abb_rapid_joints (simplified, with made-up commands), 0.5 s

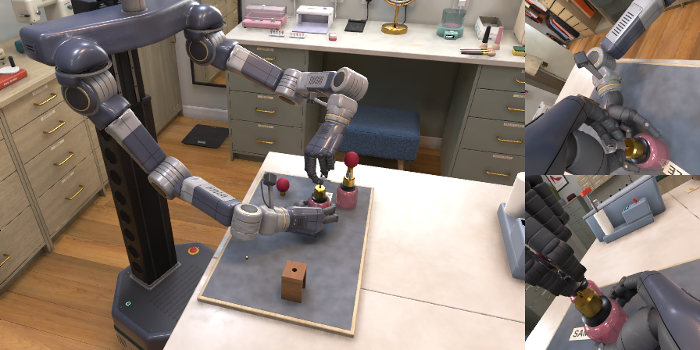R joints -22 39 34 57 50 -72 -7, 606 44 54, -21 90 -38, 97 23 0, 52, tips 15 12 125, 24 80 125, 6 79 125, -10 43 56, -22 42 50. L joints 15 73 -48 54 81 -89 -72, 602 51 143, 18 -3 -98, 16 99 0, 10, tips 16 -34 124, 24 -59 125, 6 -60 125, -10 -43 56, -22 -42 51. Torso joints 578. Base. Camera 1031 -755 767, -50 66 -56, 80 60 -1
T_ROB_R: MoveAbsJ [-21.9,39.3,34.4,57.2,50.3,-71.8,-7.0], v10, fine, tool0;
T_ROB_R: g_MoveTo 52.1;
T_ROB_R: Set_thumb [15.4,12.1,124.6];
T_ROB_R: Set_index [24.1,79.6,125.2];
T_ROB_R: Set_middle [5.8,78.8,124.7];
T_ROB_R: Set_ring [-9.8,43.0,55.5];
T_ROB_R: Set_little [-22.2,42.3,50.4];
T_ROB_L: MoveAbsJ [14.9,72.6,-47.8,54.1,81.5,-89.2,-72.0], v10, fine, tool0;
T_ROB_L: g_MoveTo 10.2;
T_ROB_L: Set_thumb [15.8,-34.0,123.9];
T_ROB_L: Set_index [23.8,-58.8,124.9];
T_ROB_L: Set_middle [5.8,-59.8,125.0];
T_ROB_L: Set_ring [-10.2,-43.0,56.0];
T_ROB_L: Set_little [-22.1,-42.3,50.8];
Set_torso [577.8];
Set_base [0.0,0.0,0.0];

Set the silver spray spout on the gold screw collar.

T_ROB_R: MoveAbsJ [-21.8,39.3,34.4,57.3,50.2,-71.9,-6.9], v10, fine, tool0;
T_ROB_R: g_MoveTo 37.1;
T_ROB_R: Set_thumb [16.0,29.1,122.6];
T_ROB_R: Set_index [22.1,70.6,124.2];
T_ROB_R: Set_middle [6.8,71.8,123.7];
T_ROB_R: Set_ring [-10.0,42.3,56.2];
T_ROB_R: Set_little [-21.9,42.3,50.3];
T_ROB_L: MoveAbsJ [15.8,71.7,-48.8,56.4,81.1,-87.8,-71.8], v20, fine, tool0;
T_ROB_L: g_MoveTo 0.0;
T_ROB_L: Set_thumb [14.8,-42.0,120.9];
T_ROB_L: Set_index [23.1,-55.5,123.8];
T_ROB_L: Set_middle [5.7,-54.8,123.0];
T_ROB_L: Set_ring [-10.6,-42.4,55.8];
T_ROB_L: Set_little [-21.7,-42.3,50.7];
